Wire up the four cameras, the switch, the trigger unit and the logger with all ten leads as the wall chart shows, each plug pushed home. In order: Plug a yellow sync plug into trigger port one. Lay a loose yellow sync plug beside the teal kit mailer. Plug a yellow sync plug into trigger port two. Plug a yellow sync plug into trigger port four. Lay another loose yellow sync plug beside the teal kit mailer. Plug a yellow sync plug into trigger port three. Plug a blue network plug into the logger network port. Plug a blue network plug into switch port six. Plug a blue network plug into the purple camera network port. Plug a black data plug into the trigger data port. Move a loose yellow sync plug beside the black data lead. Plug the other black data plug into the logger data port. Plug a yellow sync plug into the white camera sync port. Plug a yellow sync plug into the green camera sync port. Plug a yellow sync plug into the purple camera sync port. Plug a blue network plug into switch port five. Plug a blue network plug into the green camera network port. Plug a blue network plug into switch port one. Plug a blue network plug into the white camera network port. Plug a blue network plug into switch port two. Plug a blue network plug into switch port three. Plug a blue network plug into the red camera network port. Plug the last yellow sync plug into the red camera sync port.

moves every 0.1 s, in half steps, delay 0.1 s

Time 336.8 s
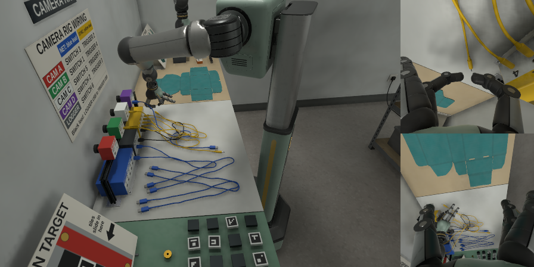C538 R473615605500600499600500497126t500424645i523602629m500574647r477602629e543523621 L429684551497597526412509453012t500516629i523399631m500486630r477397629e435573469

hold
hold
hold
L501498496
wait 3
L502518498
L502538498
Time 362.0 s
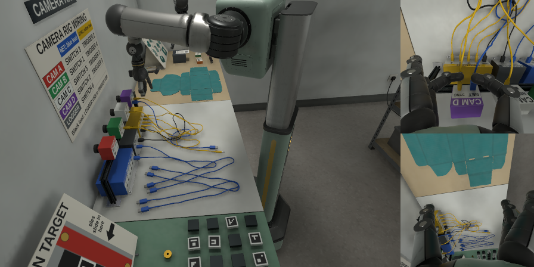C538 R473615605500600499600499497126t500424645i523602629m500574647r477602629e542523621 L423649526502600492502492400014t500517629i523410639m500485631r477412640e433546467

L554522401504518500500t500512500i500490492m500489500r500490492
L552526401506520499500r500494495
L553534405506518499500t500505501i500497497r500496497
L549538411504516500500
L546542420504514500500t500501500r500499499
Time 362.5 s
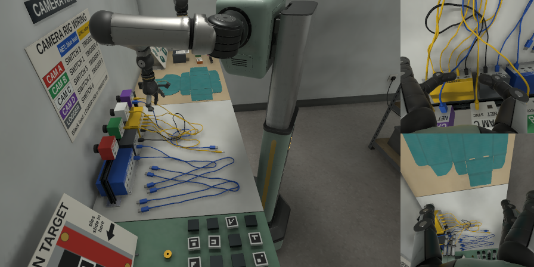C538 R473614604500600499600500497126t500424645i523602629m500574647r477602629e542523621 L437655503500600497486497401038t500529629i523399630m500473631r477398630e429546442

L540540431504514500500
L530532446502510500500r500498498
L522522463502506500500
L512512480
L503502494500502500500
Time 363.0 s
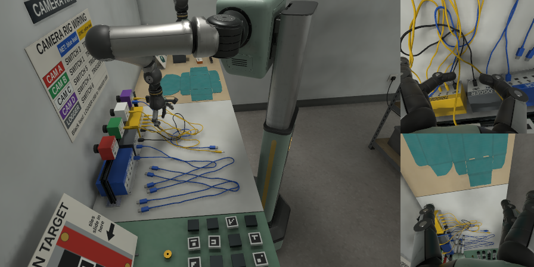C538 R473614604500600499600500497126t500424645i523602629m500574647r477602629e542523621 L446665486500600500476500403040t500530629i523398629m500473631r477399631e429552426

L502498500
hold
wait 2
Lt500501502m500498502
Lt500509509m500488510
Lt500525516m500471516
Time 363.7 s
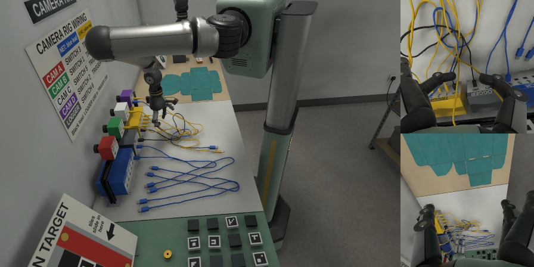C538 R473614604500600499600500497126t500424645i523602629m500574647r477602629e542523621 L446665486500600500475500403040t500530629i523398629m500472631r477399631e430553426

Lt500537514m500466513
Lt500535507m500472506
Lm500481500
Lt500511498
Lt500504499
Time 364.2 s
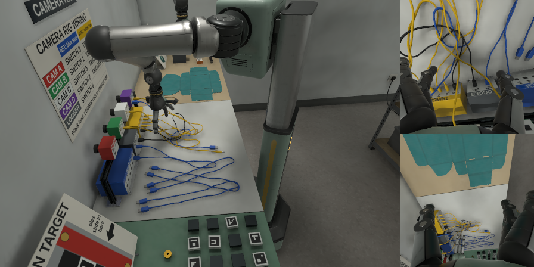C538 R473614604500600499600500497126t500424645i523602629m500574647r477602629e542523621 L446665486500600500475500403118t500569646i523398629m500433648r477399631e429553426

hold
L500504486500502500500t500497500m500504500r500498498
L500510466500506500500t500493500m500507500
L499520442500510500500t500490500m500509500e511522442
L494528422500514500500t500490499m500510499r500498498e520534417
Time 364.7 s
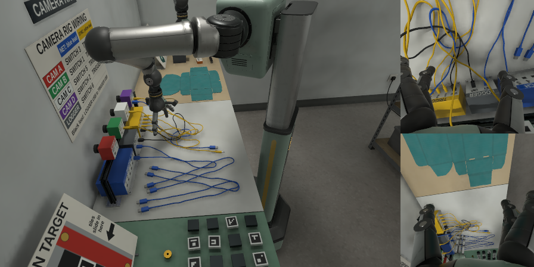C538 R473615605500600499600500497126t500424645i523602629m500574647r477602629e542523621 L446666484501600500474500403126t500573645i523398629m500429647r477399631e430553423

L495532408500516500500t500491499m500510499
L497532408500518500500t500492500m500510500e536528405
L495530408500518502500t500494500m500510500e545526406
L494532406500516502500t500494500m500511500e553528411
L495530414500516500500t500493500m500512500e552522419
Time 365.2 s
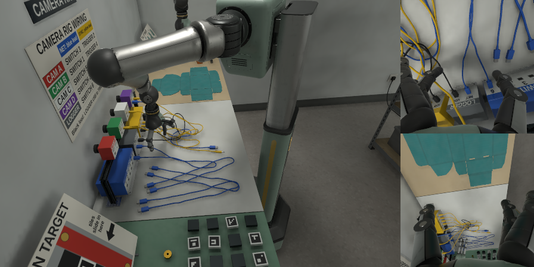C538 R473614604500600499600500497126t500424645i523602629m500574647r477602629e542522621 L445674462501600500460500408097t500560645i523398629m500445647r477400631e439561398

L495526424500514500500t500492499m500512500
L497520440500512500500t500492499m500511500
L499514458500508500500t500492500m500511500
L499508476500504502500t500491500m500511500
L501502490t500491500m500512500
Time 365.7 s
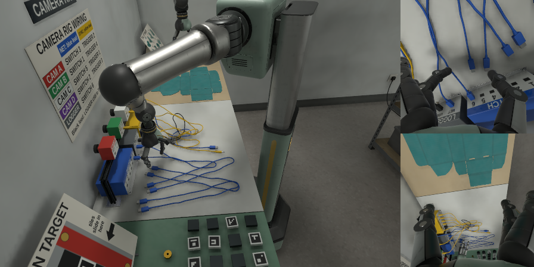C538 R473614604500600500600500497126t500424645i523602629m500574647r477602629e542523621 L443681441501600500448501414068t500549645i523398629m500463647r477400631e451564382

Lt500491500m500512500
L502498500t500491500m500506500
Lt500489500m500505500
Lt500488500m500504500
Lt500488500
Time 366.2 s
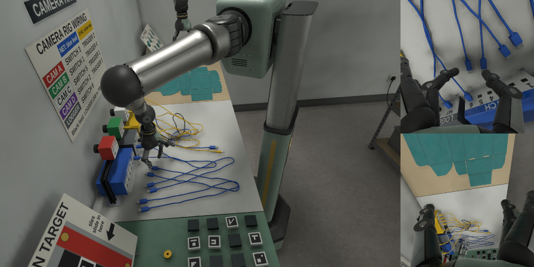C538 R473614604501600500600499497126t500424645i523602629m500574647r477602629e542523621 L443682440500600500448500415042t500536645i523398629m500477647r477400631e452564381

Lm500501500
Lt500497499i500501501m500506498r500498498
Lt500499500i500499500m500501500
Lt500496500m500499500
Lt500498500i500501500m500501500
